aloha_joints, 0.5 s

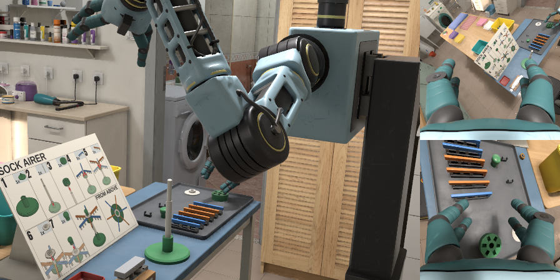R joints 6 67 -36 84 121 -39 -23, 454 -340 91, 41 58 -71, 91 -21 35, 70, tips 19 -43 131, 19 43 131, -19 43 131, -19 -43 131. L joints -21 64 74 123 112 -92 54, 367 378 563, 68 -47 -56, -71 -62 -33, 112, tips 19 66 131, 19 -66 131, -19 -66 131, -19 66 131. Torso joints 862. Base. Camera -215 1207 614, 40 -89 -22, -91 -42 5
[-0.361, 1.111, 1.297, 2.149, 1.947, -1.598, 0.948, 1.00, 0.019, 0.066, 0.131, 0.019, -0.066, 0.131, -0.019, -0.066, 0.131, -0.019, 0.066, 0.131, 0.097, 1.165, -0.631, 1.465, 2.107, -0.676, -0.408, 0.62, 0.019, -0.043, 0.131, 0.019, 0.043, 0.131, -0.019, 0.043, 0.131, -0.019, -0.043, 0.131, 0.862, 0.000, 0.000, 0.000]

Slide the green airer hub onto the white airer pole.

[-0.360, 1.110, 1.299, 2.150, 1.947, -1.600, 0.948, 1.00, 0.019, 0.066, 0.131, 0.019, -0.066, 0.131, -0.019, -0.066, 0.131, -0.019, 0.066, 0.131, 0.243, 1.062, -0.644, 1.095, 2.198, -0.903, -0.113, 0.62, 0.019, -0.043, 0.131, 0.019, 0.043, 0.131, -0.019, 0.043, 0.131, -0.019, -0.043, 0.131, 0.862, 0.000, 0.000, 0.000]
